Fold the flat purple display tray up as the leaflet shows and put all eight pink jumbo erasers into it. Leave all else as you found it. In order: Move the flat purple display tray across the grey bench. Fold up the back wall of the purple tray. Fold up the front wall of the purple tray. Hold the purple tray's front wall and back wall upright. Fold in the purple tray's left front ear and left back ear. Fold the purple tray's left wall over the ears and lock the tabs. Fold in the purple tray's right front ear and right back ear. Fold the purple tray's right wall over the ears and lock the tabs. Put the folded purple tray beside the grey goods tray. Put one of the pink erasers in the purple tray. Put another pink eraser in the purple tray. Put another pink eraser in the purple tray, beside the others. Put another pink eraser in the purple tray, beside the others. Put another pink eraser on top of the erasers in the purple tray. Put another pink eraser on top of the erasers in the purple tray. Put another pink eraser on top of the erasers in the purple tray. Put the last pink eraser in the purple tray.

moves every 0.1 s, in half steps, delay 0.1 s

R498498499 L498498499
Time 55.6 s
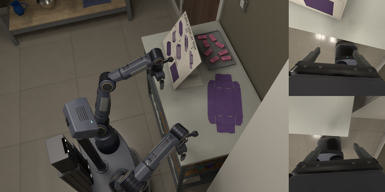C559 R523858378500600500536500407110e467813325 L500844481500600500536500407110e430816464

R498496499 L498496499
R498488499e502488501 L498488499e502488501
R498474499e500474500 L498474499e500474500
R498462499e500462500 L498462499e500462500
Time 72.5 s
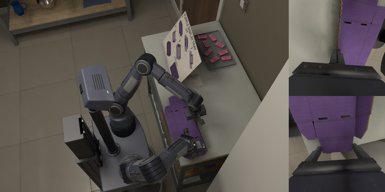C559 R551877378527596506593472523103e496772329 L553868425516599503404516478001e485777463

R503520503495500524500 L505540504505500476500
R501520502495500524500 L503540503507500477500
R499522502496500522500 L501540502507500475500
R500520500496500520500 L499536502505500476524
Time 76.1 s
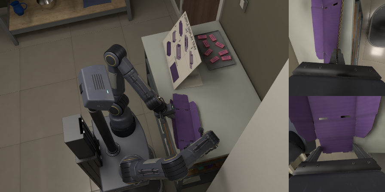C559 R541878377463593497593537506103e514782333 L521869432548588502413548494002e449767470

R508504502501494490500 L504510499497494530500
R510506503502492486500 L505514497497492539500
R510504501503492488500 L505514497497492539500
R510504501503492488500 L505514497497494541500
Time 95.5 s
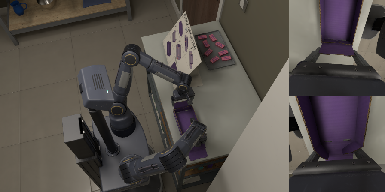C559 R549884394500600500597500523099e513780341 L536866454500600501403500477103e468773475

L498498499500500500500
hold
hold
hold
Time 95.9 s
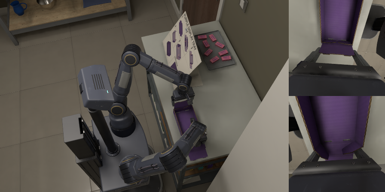C559 R549884394500600500597500523099e513780341 L536866454500600501403500477103e468773475

L498498499500500500500
hold
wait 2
L499500498500500500510
hold
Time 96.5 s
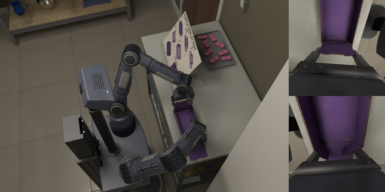C559 R549884394500600500597500523099e513780341 L536866454500600502403500477103e469773475

hold
L498500499498500499500
L499498502498500499460
L496490507497494495460
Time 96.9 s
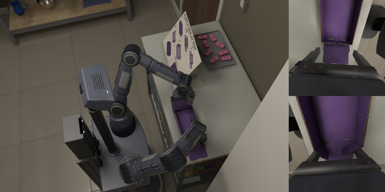C559 R549884394500600500597500523099e513780341 L536866454500600501403500477110e468773475

L491480516498482491460
L483478528500472487460
L478484539500468487460
L474492547500464487460
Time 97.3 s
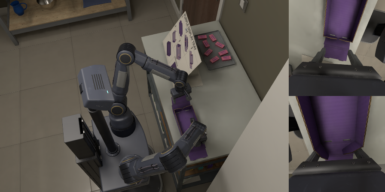C559 R549884394500600500597500523099e513780341 L533862460508600501408507460060e459771476

L472496546499464489472
L473498544497464489500
L473502544498464487500
L476510541498464487500
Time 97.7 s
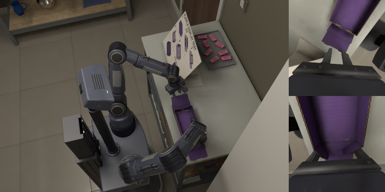C559 R549884394500600500597500523099e513780341 L527862470516599503423514437032e448769476

L477518535497466489500
L481526528497466489500
L485532514495466490504
L491534504494464492500
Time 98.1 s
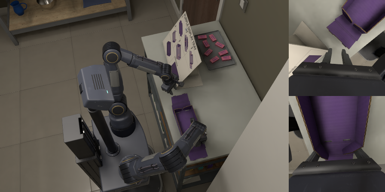C559 R549884394500600500597500523099e513780341 L523867475523597505443517420032e444769476

L495530494492464491500
L504516485492466493500
L511498476491466495518
L519484472493466496500
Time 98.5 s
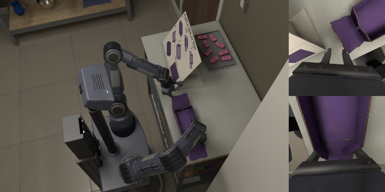C559 R549884394500600500597500523099e513780341 L524871473526596505467514407049e445769476

L522480469492466500507
L530480467491464502500
L532480470491464504500
L531478465490464505500
